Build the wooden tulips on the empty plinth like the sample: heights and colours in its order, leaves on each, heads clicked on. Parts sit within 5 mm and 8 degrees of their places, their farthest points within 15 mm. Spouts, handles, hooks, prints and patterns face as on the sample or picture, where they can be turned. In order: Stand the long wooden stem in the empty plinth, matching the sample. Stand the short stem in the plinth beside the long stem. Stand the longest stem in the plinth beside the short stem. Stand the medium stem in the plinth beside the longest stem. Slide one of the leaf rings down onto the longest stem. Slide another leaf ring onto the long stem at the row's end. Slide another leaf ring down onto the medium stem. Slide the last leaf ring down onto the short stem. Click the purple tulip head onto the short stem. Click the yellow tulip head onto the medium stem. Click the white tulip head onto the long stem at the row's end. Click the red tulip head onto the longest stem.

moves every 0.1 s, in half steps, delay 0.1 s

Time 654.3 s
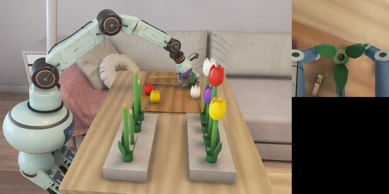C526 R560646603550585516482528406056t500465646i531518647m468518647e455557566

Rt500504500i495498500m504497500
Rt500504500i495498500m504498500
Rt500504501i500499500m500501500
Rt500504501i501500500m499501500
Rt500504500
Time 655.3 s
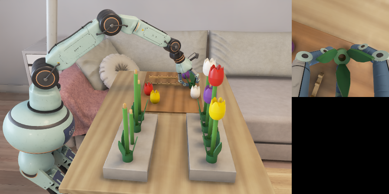C526 R560646603550585516482528406043t500478647i528516647m471517647e455557566

Rt500510495i485491494m515492495
Rt500513495i482490493m518490494
hold
R500490500
R500474498
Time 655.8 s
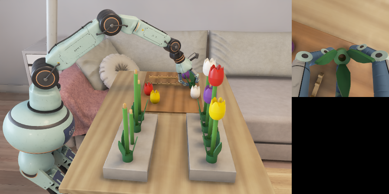C526 R560646603550585516482528406038t500479646i525514646m473516646e455557566

R498434496
R496400496
R494400494
R495424492
R498460494
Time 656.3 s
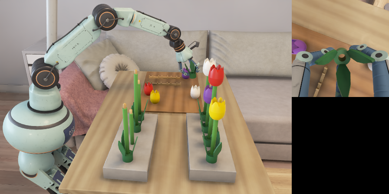C526 R559628602550585516482528406038t500479646i525514646m473516646e450550564

hold
hold
hold
R500480494
R499458486500498500500
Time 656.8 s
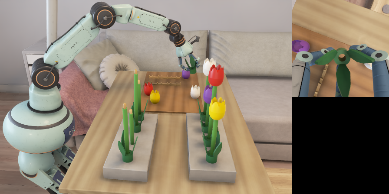C526 R559622601549586516482528406038t500479646i525514646m473516646e449549563

R498438468500498502500
R498430448500496502500
R495430431498494502500
R492430419496492502500
R488440415496492504500
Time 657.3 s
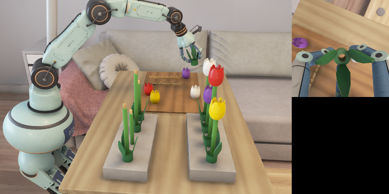C526 R558605588548586516485526405038t500479646i525514646m473516646e445543557

R484444411496490504500
R482450411496488504500
R480452410496490504500
R476454406496490504500
R472460408496488504500i483493494m516490493
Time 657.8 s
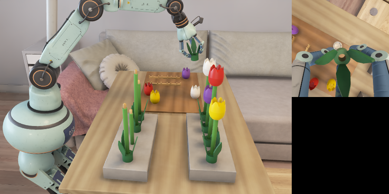C526 R554591564544588518494523403038t500479646i525514646m473516646e440538547

R468464406496488504500
R466466407498490504500
R464470407498490504500t500507497i489495496m511493496
R460472407496488504500
R456478409496488506500t500508497i488494496m512493496
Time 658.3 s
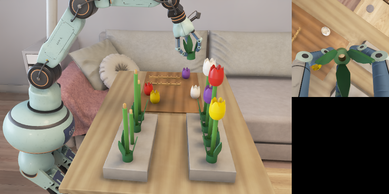C526 R544581538539590520504520402038t500479646i525515646m473515646e434534538

R454480409496488506500t500508497i489495496m512494496
R452482409496488504500
R448486408496488504500t500509496i487494495m513493495
R446490410498488504500t500508497i489495496m512494496
R444492412498490504500t500509497i487494496m513493495
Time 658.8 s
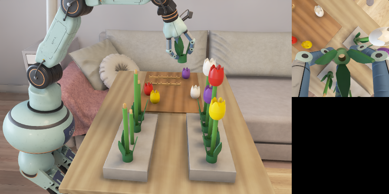C526 R531577514534592521515517403038t500479646i525515646m473516646e429531530

R440496414498490504500t500507497i489494496m512493496
R438500416496488504500t500508497i488494496m512493495
R435504417496488504500i489494496m512493496
R435508419498488504500t500509496i487494495m513493495
R431512421498488504500t500510495i485493494m515492494
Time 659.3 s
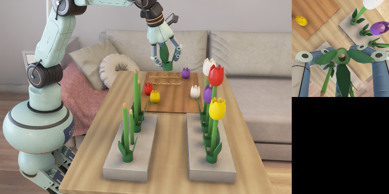C526 R514577491529593522525515404038t500479646i525514646m473516646e424529524

R429518423498488504500t500509496i487494495m513492495
R429522427498488504500t500508497i488494496m512493495
R431528429498490504500t500509496i486493495m514492494
R430536433498492504500t500511496i485492494m516491494
R432544439498494504500t500509496i486493495m514492495
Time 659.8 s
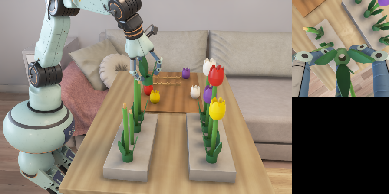C526 R493584469524594524535515408038t500479646i525514646m473516646e418529516

R441554450498496502500t500508497i488494496m512493496
R456556465t500509496i486493495m514492495
R475548482500498502500t500511496i485492494m515491494
R490538493i484492493m516490493
R498522498t500509496i486493495m514492494
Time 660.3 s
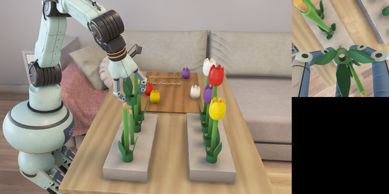C526 R483596460522594524537515408038t500479646i525514646m473516646e416529514

Rt500507497i489495496m511493496
R500498500498500500500
hold
R500500500
R498506500
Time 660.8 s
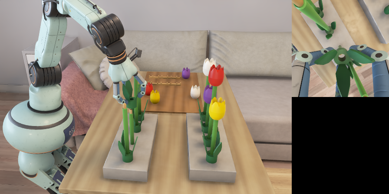C526 R483598460522595524538514408038t500479646i525514646m473515646e416529513

R496510500
R496512500500498500500
R498512500
R500512500
R500514500
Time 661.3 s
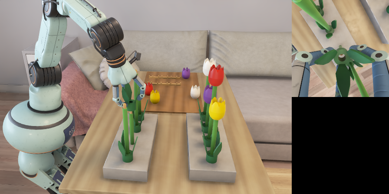C526 R483601460522595524538514409038t500479646i525514646m473515646e416529513

R500516500
R500516500
R500516500
R500514500
R500512500
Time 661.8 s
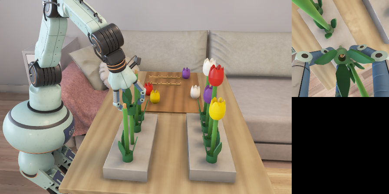C526 R483605460522595524538514409038t500479646i525514646m473515646e417529513

R500510500
R500508500
hold
hold
hold
R502510498491500507500t500504498i495497498m506497498
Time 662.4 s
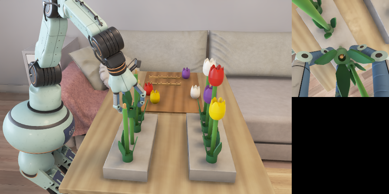C526 R483607460522595524538514409038t500479646i525514646m473515646e417530513

R504522498483500517500t500501500i499500500m501500500
R504540498479498521500t500498500i502501500m498501500
R502556496477498520500t500499500i500501500m499500500
R502564494477498520500t500497500i502501500m497501500
R502560496479498519500t500500499i501500500m499500500
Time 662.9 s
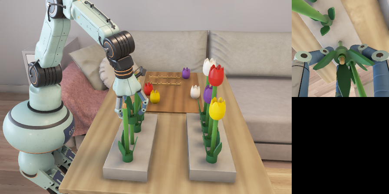C526 R483615459509599510538506408042t500476646i527515646m472516646e421530514

R502546498487498511500t500482500i512507500m489507500
R500532500t500487500i506504500m496503500
R498516500t500482500i511507500m490506500
Rt500492500
Ri505503500
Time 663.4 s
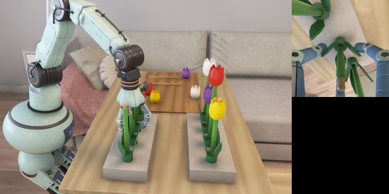C526 R483626458500600500539500408068t500458646i537521646m463521646e424533514

R500498500t500497500
R500496500m500500501
R500490500
R500474500m501500500
R500456500t500504500i497498500m504498499
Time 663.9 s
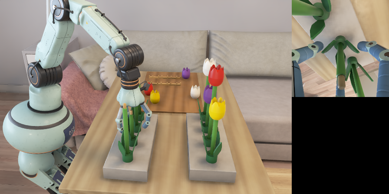C526 R483625458500600500539500408076t500454646i540523646m460523647e424532515

R496432506i495497500m505497499
R493412514i497498500m503498500
R492400528500498498500t500504499i494497499m506497499
R495402540502494496500t500501500i500500501m500500501
R501404550502490496500i501500500
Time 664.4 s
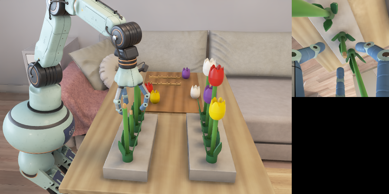C526 R482606461501600500539500408067t500458646i536521646m464520646e419528520

R506408559504488494500m498501501
R513414567505486492500
R521422574505484490500
R529432578505484488500
R534440583505482488500
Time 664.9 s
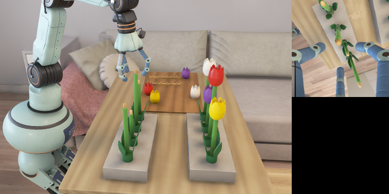C526 R484581478508600503550499413067t500458646i537521646m464521647e411522529

R538446589505482490500
R542454591505484488500
R544466591505484488500
R546472595505484488500
R547478597503482488500
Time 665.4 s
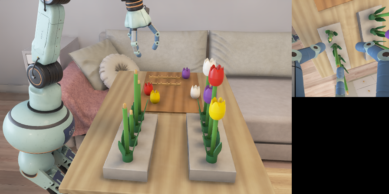C526 R495568502517598508562496422067t500458646i537521646m464521647e408520536

R547486597503484488500
R547496597503484486500
R547502597503484486500
R547508599503484486500
R547512597503484486500
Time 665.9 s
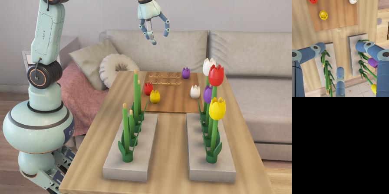C526 R508564529526596513573489433067t500458646i537521646m464521647e408520540

R545518599501484486500
R545524599501484486500
R543528597501484486500
R541534597501484486500
R541540597501484486500
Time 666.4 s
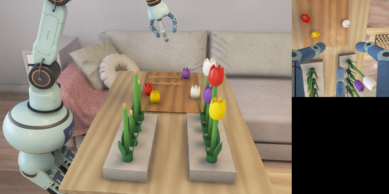C526 R520569556535592518580480444067t500458646i537521646m464521647e411521543

R542542595499484486500
R540546595499484486500
R536548591499484484500
R534552591499486484500
R534556591499486486500
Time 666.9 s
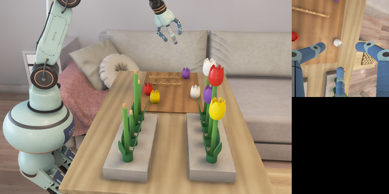C526 R530580582543587523585469457067t500458646i537521646m464521647e418524548

R534562591499486488500
R532564586499490488500
R530566586499492490500
R528568584500494494500
R529570580500496496500
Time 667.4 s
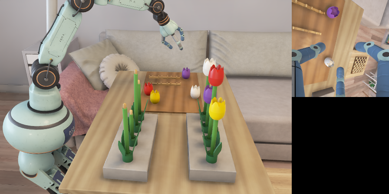C526 R539596607550583527585459466067t500458646i537521646m464521647e429531557

R529574578
R527578576
R525578570
R522578560
R521574548
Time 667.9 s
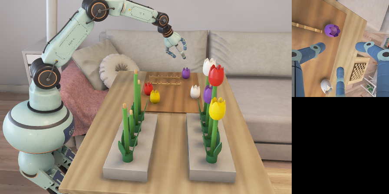C526 R546616628550582527585458468067t500458646i537521646m464521647e441543570

R516558531
R513542519
R506520506
R502508500
hold
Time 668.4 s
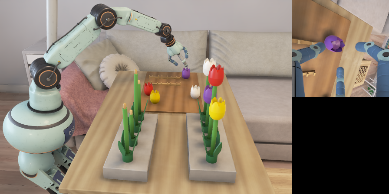C526 R550630636551582527585458468067t500458646i537521646m464521647e447553576

hold
R506514502
R512530505
R518548507
R519558509
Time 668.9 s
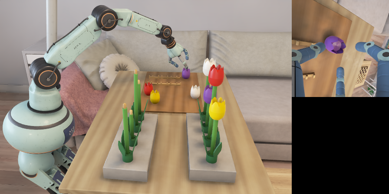C526 R552634637551582528585458468067t500458646i537521646m464521647e450557577

R517556509
R514542507
R510528505
R506520502
R504510502
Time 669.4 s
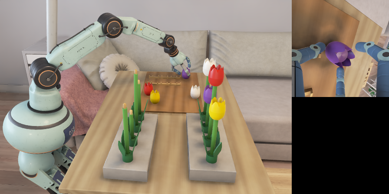C526 R556646638551582527585458468067t500458646i537521646m464521647e454564580

hold
hold
Rt500505500i496498500m505497499
hold
Ri496498500m505497500
Rt500505500i496498500m504498500
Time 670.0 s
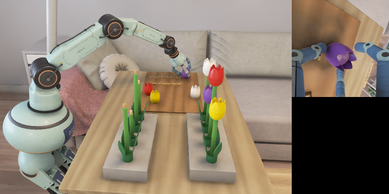C526 R556647639551582528585458468061t500462646i534520646m467519646e454565580

Rt500505500i496498500m504498500
Ri496498500m504498500
Rt500505500i496498500m504498500
Rt500505500i496498500m504498500
Rt500505499i493496498m507496498
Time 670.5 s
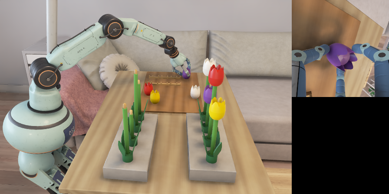C526 R556647639551582528585458468050t500468647i530517646m472516647e454565580

Rt500517493i477486490m523486489
Rt500529486i464479478m536479477
Rt500532483i461478474m539477473
R500500500
R500492500i463479476
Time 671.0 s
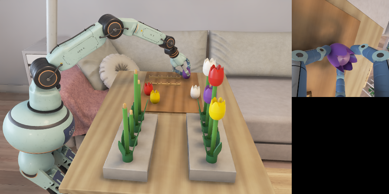C526 R556647639551582528585458468043t500471646i526515645m474515646e454565580

R500476500
R498444498m539478473
R498416494
R497416492
R497436492
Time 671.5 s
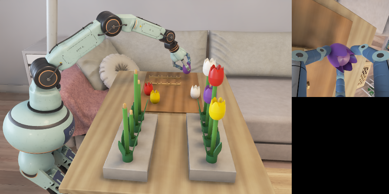C526 R556636638551582528585458468043t500471646i526516645m474515646e452560579

R498466494
hold
R500500500
hold
R498496500
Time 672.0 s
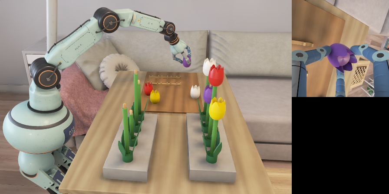C526 R555627637551582528585458468043t500471645i526516645m474515646e450557577

R498478496
R499456492
R496434476500502500500
R491420455
R484418435500502500500
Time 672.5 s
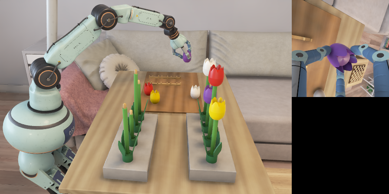C526 R554616633551582527585458467043t500471645i526516645m474515646e448553575

R479428420
R478440414500502502500i464478477
R476446408498504502500
R474452404498504502500
R471456402498504502500
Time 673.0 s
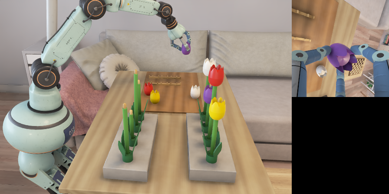C526 R549599611551582526584458465043t500471646i526516645m474515646e438539563

R469460402498504504500
R469462402500504504500
R469466404500504502500
R467470401498504502500
R465470399498506502500
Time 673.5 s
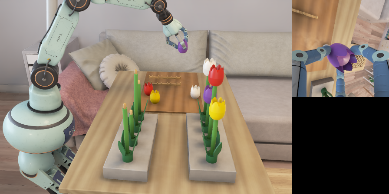C526 R540589584551583524583459463043t500471646i526516645m474515646e426528551

R465472401
R463474401498504502500
R461474399498504502500
R461476399498504504500
R461478401498504504500
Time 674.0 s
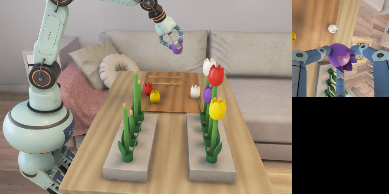C526 R530582557551583521582460460043t500471646i526516645m474515646e413522543

R459480401498504502500
R457480403498506502500
R457482401
R457482401498504502500
R457486403498504502500
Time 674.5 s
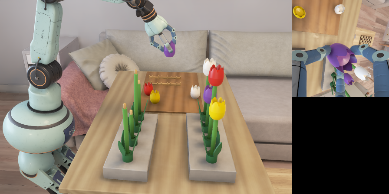C526 R519576530550584518582461458043t500471646i526516645m474515646e404519541

R455486403498504502500
R453488401498504502500
R451490400498506502500
R451492402
R450494404498504502500
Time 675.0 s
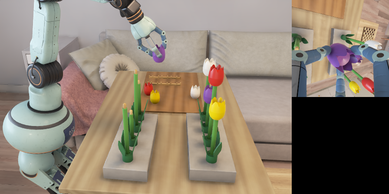C526 R506573503550585516580461455043t500471646i526516645m474515646e401518539

R449498402498504504500
R448504404498504502500
R448510404498504502500
R446516406500504502500
R450528412500504502500
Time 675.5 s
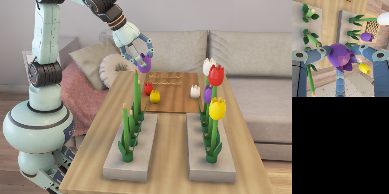C526 R492574476550586513579462453043t500471646i526516645m474515646e403519534

R453542419
R462558437498502502500
R473568456
R485558479
R495544492
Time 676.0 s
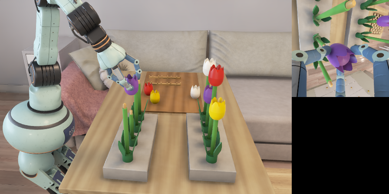C526 R482589459549586513579462451043t500471646i526516645m474515646e406522524

R498522498
hold
Ri464479478m539478472
hold
R502502500
R500512498500502500500
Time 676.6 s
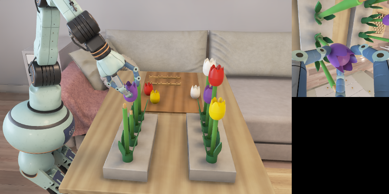C526 R482592459549586512579462451043t500471645i526516645m474515646e406522524

R498522496
R498526496
R500528496
R500524498
R498520500
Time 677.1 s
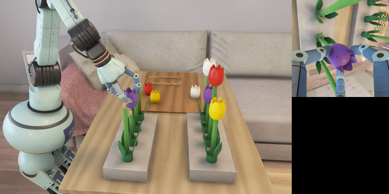C526 R482598458549586512578462451043t500471645i526516645m474515646e407523522

R498516500
R500514500
R502514500
R500514502
R498516502
